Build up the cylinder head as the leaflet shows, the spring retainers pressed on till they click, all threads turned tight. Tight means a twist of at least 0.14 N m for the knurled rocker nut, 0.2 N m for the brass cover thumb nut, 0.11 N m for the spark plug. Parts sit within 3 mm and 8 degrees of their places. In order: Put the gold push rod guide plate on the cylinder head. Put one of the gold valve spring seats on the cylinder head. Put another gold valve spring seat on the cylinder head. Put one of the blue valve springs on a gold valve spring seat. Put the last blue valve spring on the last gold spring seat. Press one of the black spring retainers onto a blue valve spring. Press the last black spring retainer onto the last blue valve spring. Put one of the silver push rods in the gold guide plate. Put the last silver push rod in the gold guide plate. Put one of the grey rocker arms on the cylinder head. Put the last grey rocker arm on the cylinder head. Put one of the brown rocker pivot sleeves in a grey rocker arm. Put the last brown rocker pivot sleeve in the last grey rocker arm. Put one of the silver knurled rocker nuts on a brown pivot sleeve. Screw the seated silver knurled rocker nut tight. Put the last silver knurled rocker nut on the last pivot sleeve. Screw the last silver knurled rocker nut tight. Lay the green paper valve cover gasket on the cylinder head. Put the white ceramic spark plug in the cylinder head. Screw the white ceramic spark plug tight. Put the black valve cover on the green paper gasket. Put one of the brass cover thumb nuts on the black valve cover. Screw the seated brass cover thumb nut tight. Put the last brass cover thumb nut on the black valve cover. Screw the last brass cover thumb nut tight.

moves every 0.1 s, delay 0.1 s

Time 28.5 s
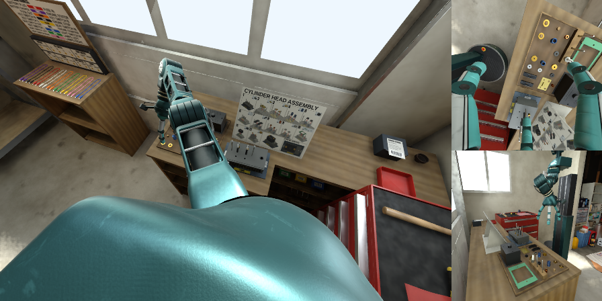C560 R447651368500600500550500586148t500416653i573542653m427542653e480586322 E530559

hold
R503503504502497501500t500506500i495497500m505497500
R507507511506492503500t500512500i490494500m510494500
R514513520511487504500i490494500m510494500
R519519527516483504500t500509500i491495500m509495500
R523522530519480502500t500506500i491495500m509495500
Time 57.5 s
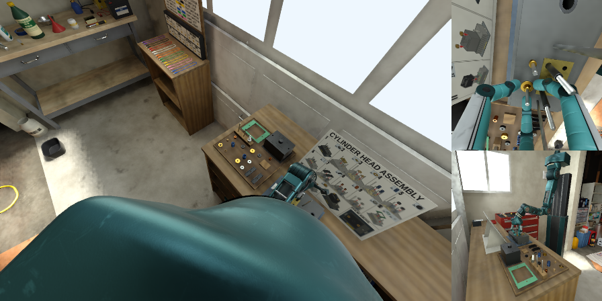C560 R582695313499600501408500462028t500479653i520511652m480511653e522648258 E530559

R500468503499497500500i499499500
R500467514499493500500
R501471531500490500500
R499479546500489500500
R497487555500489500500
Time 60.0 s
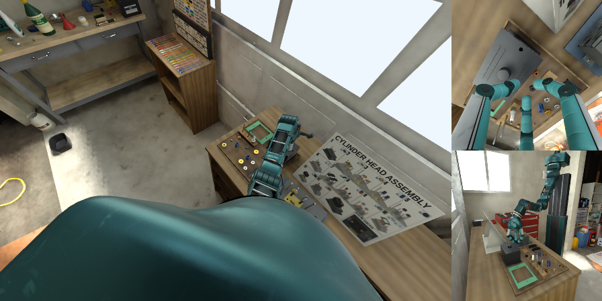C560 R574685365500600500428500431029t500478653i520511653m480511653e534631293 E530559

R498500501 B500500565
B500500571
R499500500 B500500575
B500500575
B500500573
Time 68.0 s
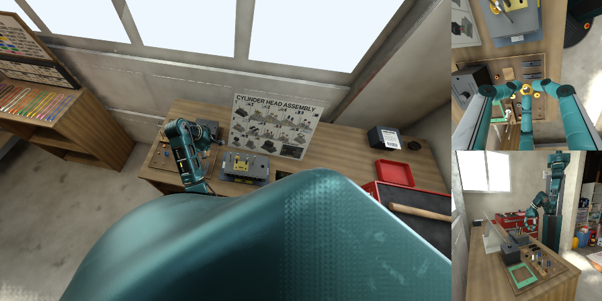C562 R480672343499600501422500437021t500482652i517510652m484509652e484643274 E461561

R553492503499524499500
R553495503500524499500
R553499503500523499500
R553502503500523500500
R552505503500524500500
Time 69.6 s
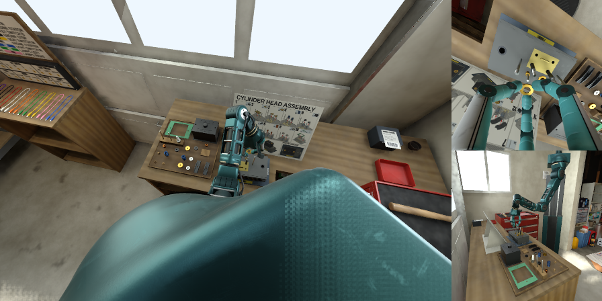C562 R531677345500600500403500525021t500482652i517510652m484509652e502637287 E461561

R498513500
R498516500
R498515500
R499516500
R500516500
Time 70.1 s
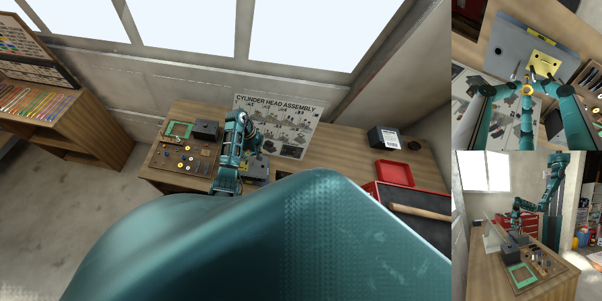C562 R530683345500600500403500524021t500482652i517510652m484509652e502638286 E461561

R500518500
R500520500
R500519500
R500516500
R500510500
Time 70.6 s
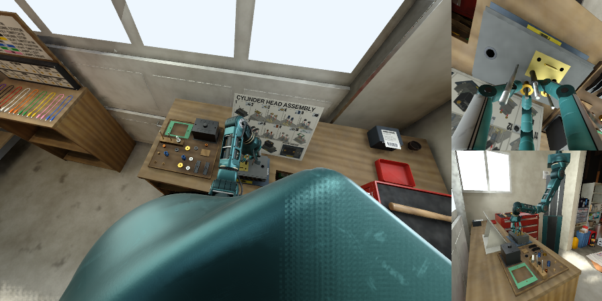C562 R530692345500600500403500524021t500482652i517510652m484509652e502639285 E461561

hold
hold
hold
hold
Rt500501500i499500500m502499500
Rt500499500m501500500
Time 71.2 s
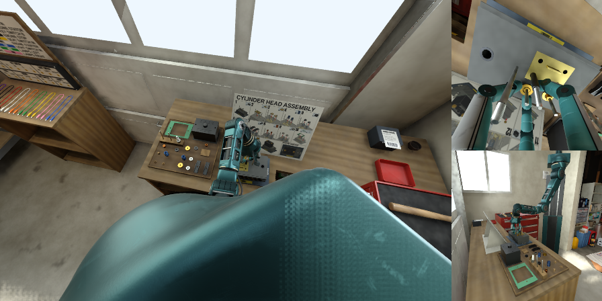C562 R530695345500600500403500525021t500482652i516509652m484509652e502639284 E461561

Ri501501500m499501500
Rt500498500i502501500m498501500
Rt500498500i503502500m498501500
Rt500498500m498501500
hold
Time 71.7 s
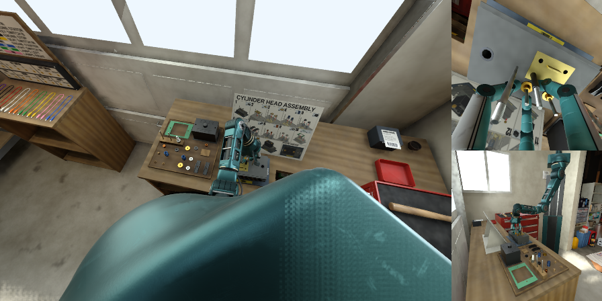C562 R530695345500600500403500524025t500479653i518510651m482511653e502639284 E461561

Ri503502501
R499496499
R499488499
R500480500t500499500
R500476501i499500500m499500500
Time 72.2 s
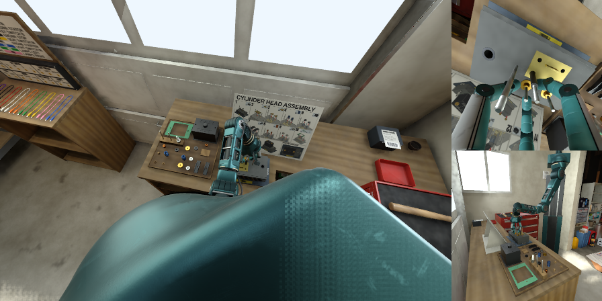C562 R530692345500600500403500524028t500478653i520512652m481511653e502639284 E461561

R500474500
R500472500t500499500
R498474501500498500500
R494480504500495500500
R483487509499490500500i501500501
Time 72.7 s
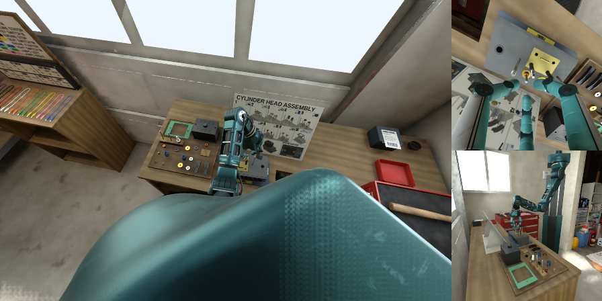C562 R529678345500600501403500523029t500477653i520511652m480511653e502638286 E461561

R469492517499486500500
R456496522500484500500
R449499523500485501500
R445502519500487501500
R442505513500490500500
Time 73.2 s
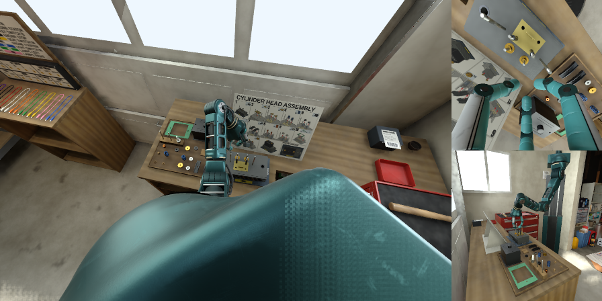C562 R509675355500600500400500498030t500477653i520512653m480511653e495636290 E461561

R440510504501493500500
R441514497501494501500
R441516492500494501500
R442516491500492500500
R443517492500489500500
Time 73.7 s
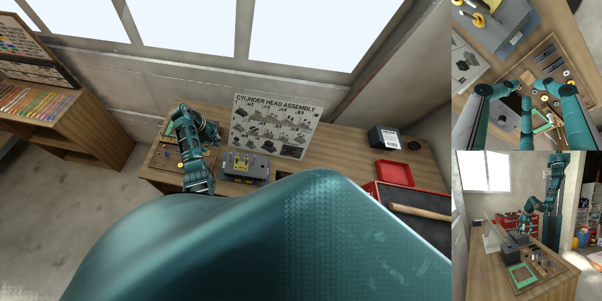C562 R478682355500600500401500484030t500477653i520512653m480511653e482634291 E461561

R444518494500487501500
R446520496500485501500
R451524497500484501500
R463526497500486501500
R478524499500491501500
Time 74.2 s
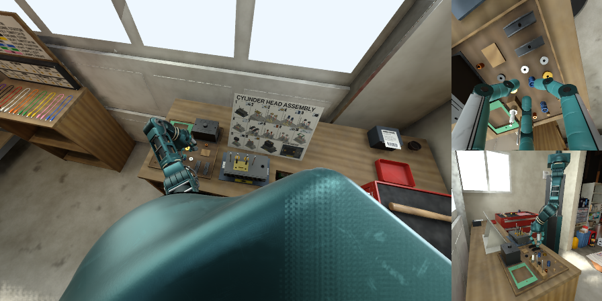C562 R450693352501600500408500460030t500477653i520512653m480511653e469632289 E461561

R490517500500495501500
R497508500
hold
R501500500501500500500
hold
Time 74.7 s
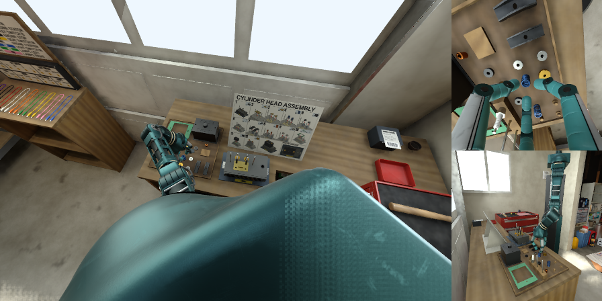C562 R446699352500600499411500454030t500477653i520512653m480511653e466630290 E461561

hold
R499509501
R498518502
R498520502
R499517501
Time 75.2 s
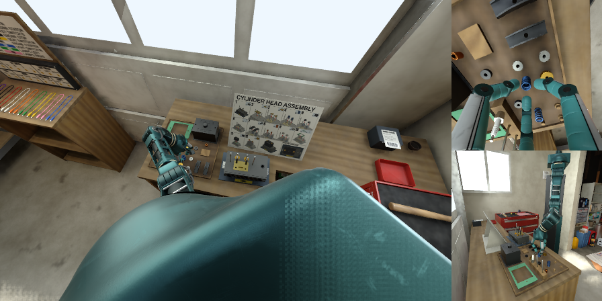C562 R446704353500600500411500454030t500477653i520512653m480511653e465629291 E461561

R500510501
hold
hold
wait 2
Rt500505500i495497500m505497500
hold
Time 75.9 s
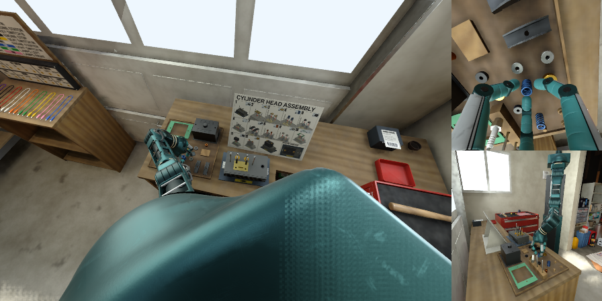C562 R446707353500600500411500454030t500477653i520512653m480511653e464627293 E461561

Rt500505500i495497500
Rt500505500i494497500m505497500
Rt500505500i495497500m505497500
Rt500501500i498499499m505497500
R500501500t500503498i495497497m504498498
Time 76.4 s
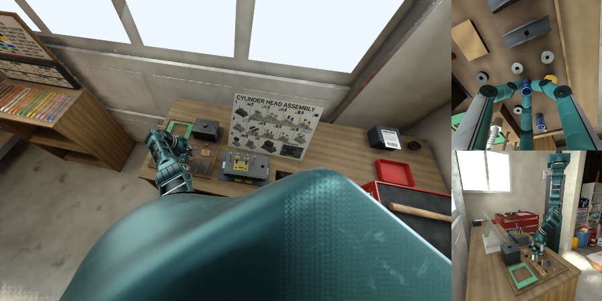C562 R446707353500600500411500454017t500483653i515509654m486508653e464627293 E461561

Rt500505497i492495495m506496496
R502496500i493496496m505497496
R504487500500498500500t500504498i495497497m504498497
R515479500500495500500i495497498
R531474499500492500500
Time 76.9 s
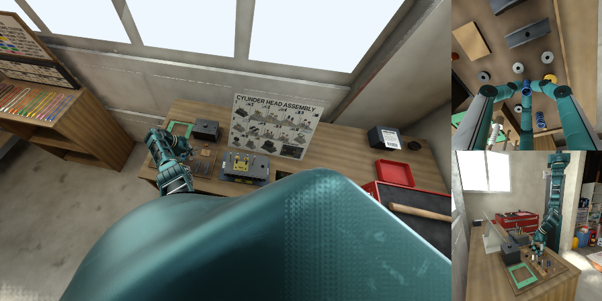C562 R447705353500600500412500453016t500483652i514508653m486508652e465628291 E461561

R544470498500490500500
R551466499500489500500i494496497m505497498
R554464501499489500500t500505498
R554463502499489500500i493496497
R554465501500489499500
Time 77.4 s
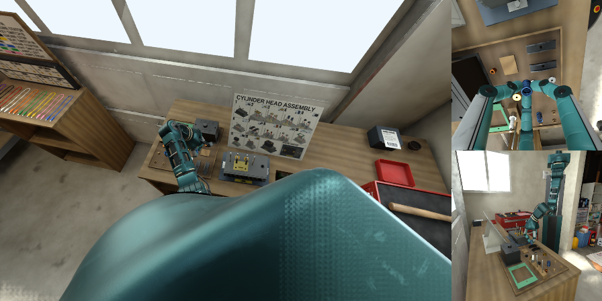C562 R468689353499600500421500438016t500483652i514508653m486508652e479639282 E461561

R555468499500488499500
R557473496500487500500
R560480493500487500500
R559489490500486499500
R555498488500486499500
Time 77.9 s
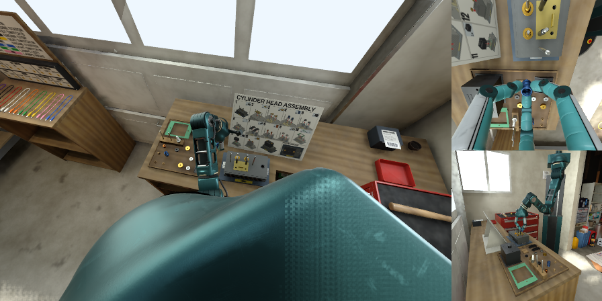C562 R495674352499600500435500424016t500483652i514508653m486508652e492642278 E461561

R544507489500488499500
R528515492500492500500
R513515496500496500500
R504508499
hold
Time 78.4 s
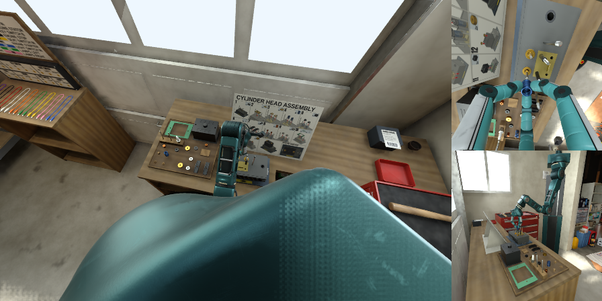C562 R517677347499600500452500413016t500483652i514508653m486508652e499645272 E461561

R500500500
hold
hold
R501505499
R501511499500500499500
R501514499
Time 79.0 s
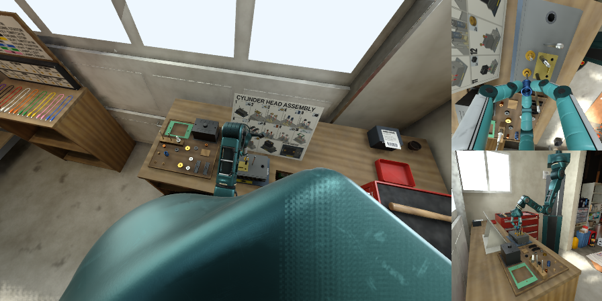C562 R518678347500600500452500413016t500483652i514508653m486508652e499645271 E461561

R500515500
R501518500
R501520500
R500518500
R500514500
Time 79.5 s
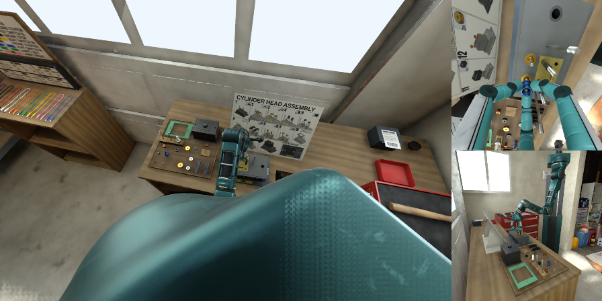C562 R518687347500600500452500413016t500483652i514508653m486508652e499646268 E461561

R500509499
hold
R500500500
R500500500
hold
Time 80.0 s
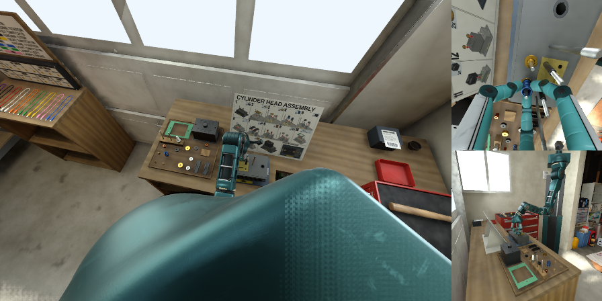C562 R518691347500600500451500413016t500483652i514508653m486508652e499646267 E461561

hold
Rt500502499i497498498m503498498
Rt500499500i499500500m501500500
Ri501500500m499501500
Rt500498500i501501500m498501500
Rt500498500i502501500m498501500
Rt500497500i503502500m497501500
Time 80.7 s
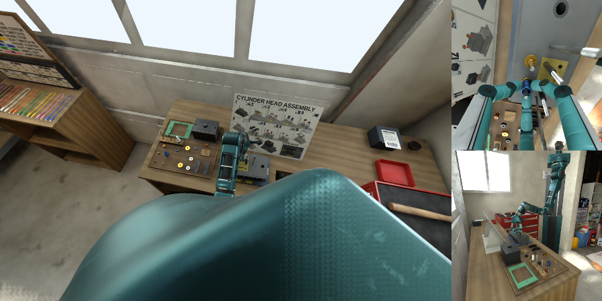C562 R518691347501600500452500413019t500481653i515509653m485509653e499646267 E461561

Ri503502500m497502500
Ri503502500
hold
hold
R500493500i500500499
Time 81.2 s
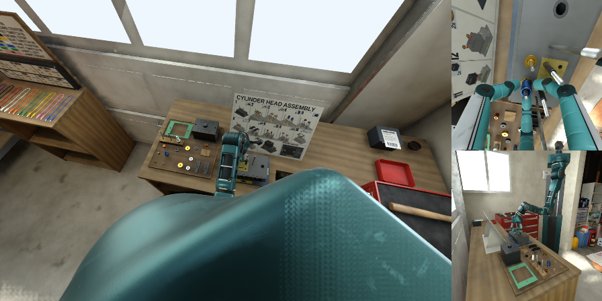C562 R518691347501600500452500413027t500478653i519511653m482511653e499646267 E461561

R500480500
R498468503500497500500
R494460507499493500500
R485463515499491500500
R475475523500492500500
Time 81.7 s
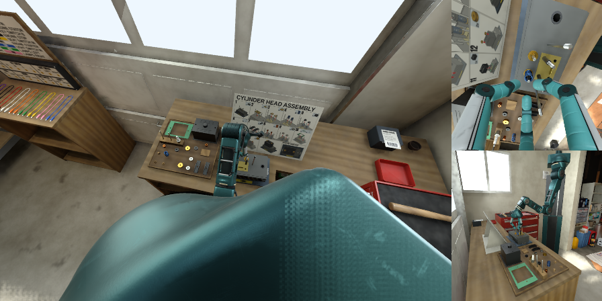C562 R516677349501600500457500410027t500478653i519511652m481511653e499645271 E461561

R464490528500493501500
R453502528500494501500
R445509522500495500500
R441511512500495500500
R440511504500495500500
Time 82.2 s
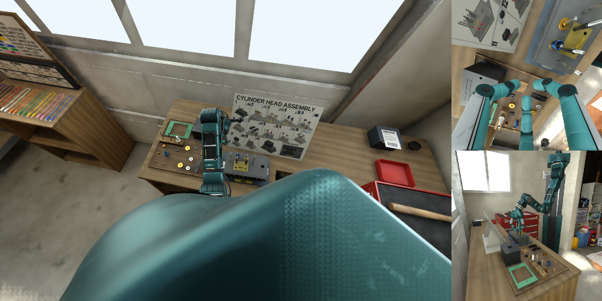C562 R494675361501600499468500405027t500478653i519511652m481511653e493640282 E461561

R440512498500494500500
R440512496501493501500
R440513494501492501500
R441516494500492501500
R442518495500491500500
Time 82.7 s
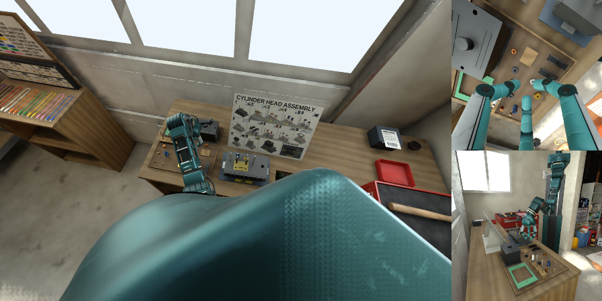C562 R462682360501600500480500402027t500478653i519511652m481511653e482639283 E461561

R444520496500489500500
R445522498500488501500
R447523499500488501500
R449523500501487501500
R457520500501488501500
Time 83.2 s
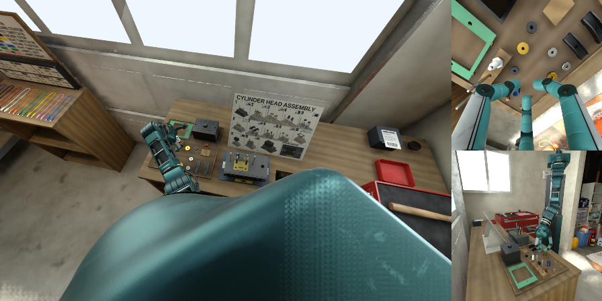C562 R433693359501600499500499400027t500478653i519511652m481511653e469634286 E461561

R469515501500490501500
R482509501500494501500
R493504501501497501500
R499501500
hold
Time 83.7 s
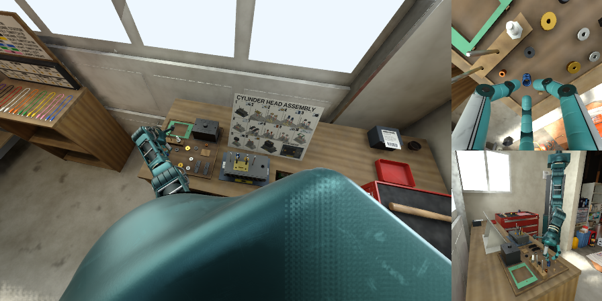C562 R421699359501600500513500401027t500478653i519511652m481511653e462628289 E461561

hold
hold
R500509499499500500500t500498500i501501500m498501500
R500517498
R501519499
